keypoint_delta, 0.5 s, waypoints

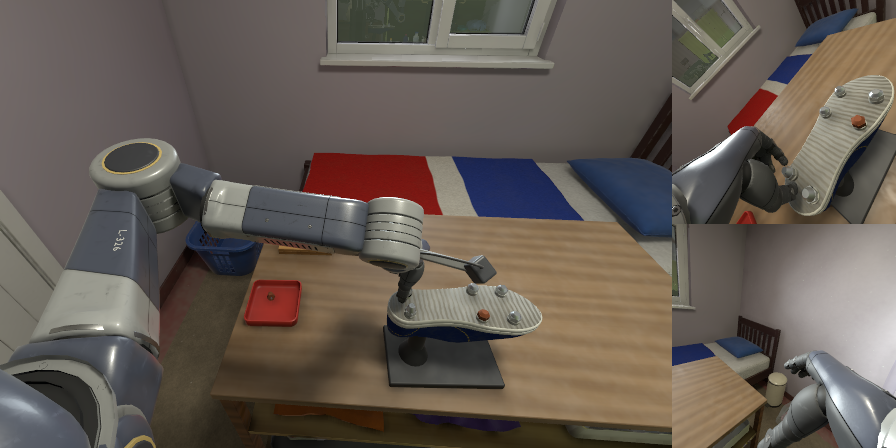R 565 260 -20, 15 79 60, 87 -39 30, 96, tips 15 -12 123, 21 106 124, 4 106 125, -13 107 122, -28 104 102. L 123 438 361, 0 100 0, -43 0 -90, 14, tips 15 -26 125, 15 -68 125, 6 -42 73, -10 -40 65, -21 -39 59. Base. Head 22 39. Camera 633, 0 63 78, 100 0 0

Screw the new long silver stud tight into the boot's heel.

R501501500 L501501500534500498462500501t500500500i500500500m500499501r500499500l500500500
